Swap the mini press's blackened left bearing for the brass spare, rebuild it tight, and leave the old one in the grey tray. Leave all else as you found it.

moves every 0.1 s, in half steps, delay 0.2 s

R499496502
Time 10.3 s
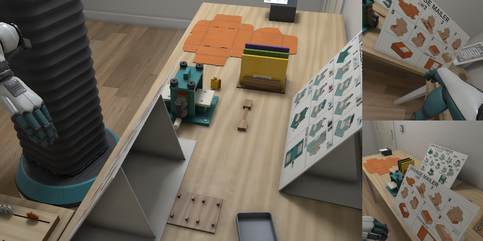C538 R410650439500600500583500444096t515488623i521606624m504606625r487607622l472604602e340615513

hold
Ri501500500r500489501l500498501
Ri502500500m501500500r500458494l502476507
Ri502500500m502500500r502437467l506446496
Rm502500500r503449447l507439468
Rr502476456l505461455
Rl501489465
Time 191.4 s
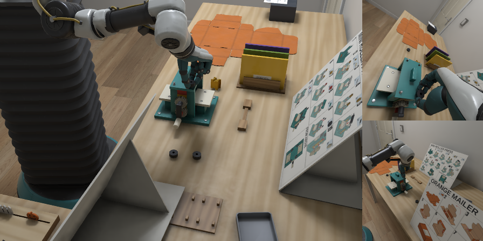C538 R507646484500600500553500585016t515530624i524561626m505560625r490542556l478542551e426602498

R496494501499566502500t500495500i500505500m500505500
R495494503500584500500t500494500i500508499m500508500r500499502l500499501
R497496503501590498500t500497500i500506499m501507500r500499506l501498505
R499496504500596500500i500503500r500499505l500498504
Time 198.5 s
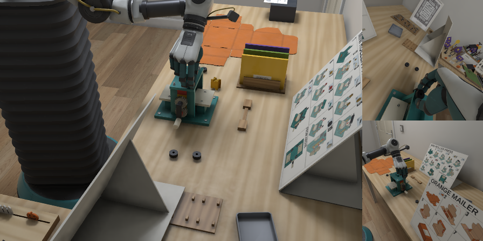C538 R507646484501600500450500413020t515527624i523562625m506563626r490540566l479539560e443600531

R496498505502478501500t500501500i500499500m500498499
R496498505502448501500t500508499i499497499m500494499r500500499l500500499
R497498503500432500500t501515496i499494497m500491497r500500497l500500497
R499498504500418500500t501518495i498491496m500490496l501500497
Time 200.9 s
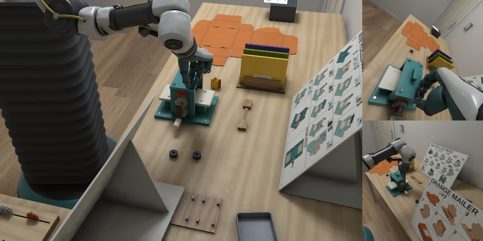C538 R507646484500600500552500586015t515530624i524560625m506560625r490542556l478542551e426602498

R497470503t501515495i499492497r500501499
R495454509t501514496m499491497
R493448525i499493498m499492497
R488462557t501514496
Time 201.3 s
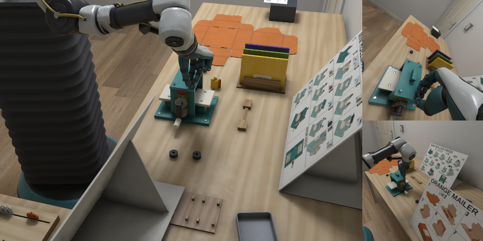C538 R507642485500600500552500585015t515530624i524559625m506559625r490542556l478542551e426602497

R483484587t501513496i498494498
R479496606
R480498613502498501500m500493497
R480508613t501513497
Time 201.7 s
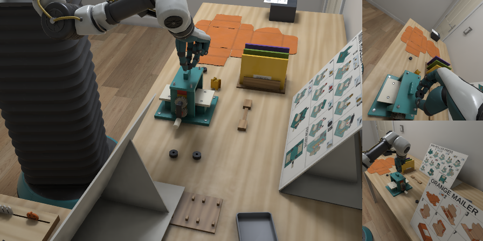C538 R505637495500600499552501585015t515530624i524559625m506559625r490543556l478542551e422607499

R479522608500498500500
R480546598
R483566587
R485578579502498501500
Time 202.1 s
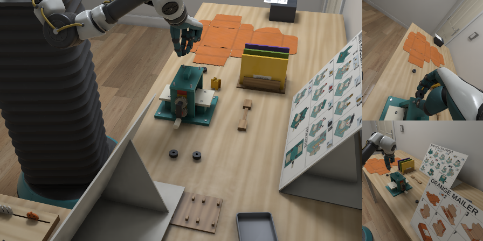C538 R500640522500600500551501586015t515529624i524559625m506559625r490543556l478542551e417621515

R486582577
R486582577
R485578575
R487574561
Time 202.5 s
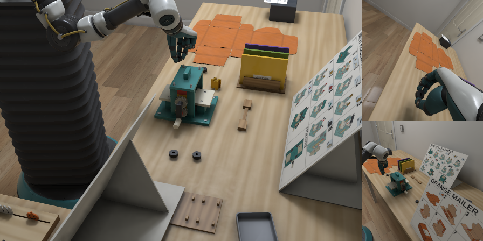C538 R497658539499600501550500586015t515529624i524559625m506559625r490543556l478542551e412628531

R490564543
R495546524
R498526508
R499508502
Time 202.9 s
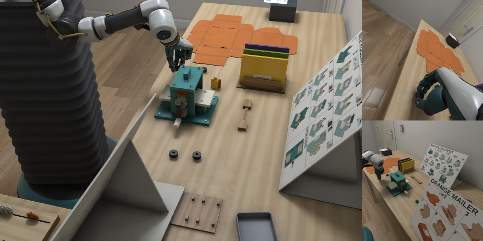C538 R495674550499600500550500586015t515529624i524559625m506559625r490543556l478542551e408631540

hold
hold
hold
hold
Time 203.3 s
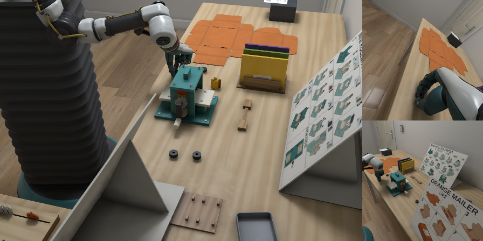C538 R495676550499600500550500586015t515529624i524559625m506559625r490543556l478542551e408631540

R498498499
hold
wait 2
R499498502498498499500t500507498i500497499m500496498
Rt500499500i500499500m500499500
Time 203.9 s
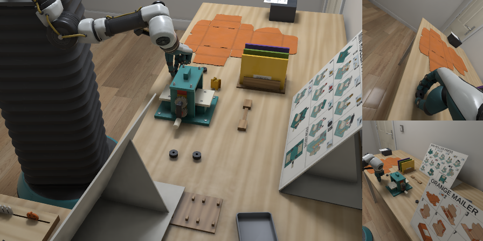C538 R495676550499600500550500586015t515529624i524559625m506559625r490543556l478542551e408631540

R499498502500500500500t500498500i500502500m500502500
Rt500496500i500505500m500504500
Rt500494500i500510500m500510500r500499502l500499501
Rm500510500r500498506l501497503
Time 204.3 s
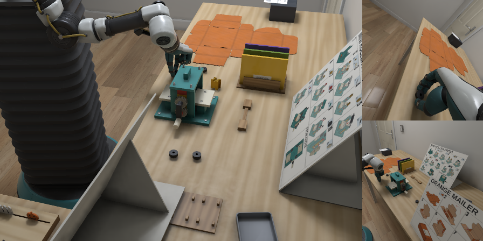C538 R495676550500600500550500587019t515527624i524561625m506560625r490543556l478542551e408631540

Rt500499500m500506500r500499504l500499504
Rt500502500i500501500r500499503l500499503
R498494501m501499500r500499505l500499505
hold
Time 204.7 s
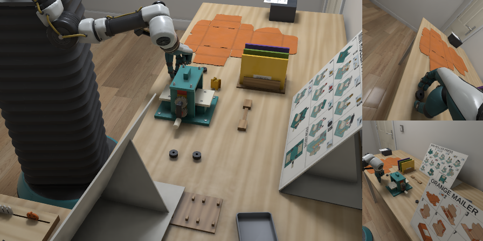C538 R495676550499600500550500587032t515523624i524570625m506570625r490541560l478540554e408631540

Rr500500504l501499504
R499494502
R499488502r500500501
R499476502
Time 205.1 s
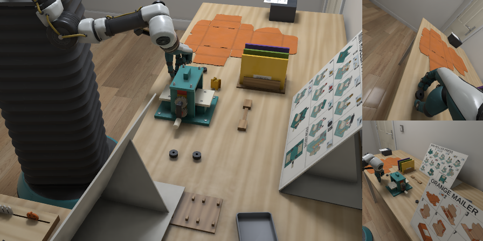C538 R495676550499600500550500587030t515524624i524569625m507569625r490540565l479539559e408631540

R500458494500506500500t500502500i499498500m500499500
R502438478500518500500t500507499i499496499m500497499r500500499l500501499
R505426456500534500500t500502500i500499500m500499500r499500500l500501500
R510422436500548500500t500506499i500497499m500496499r500500499l500501499
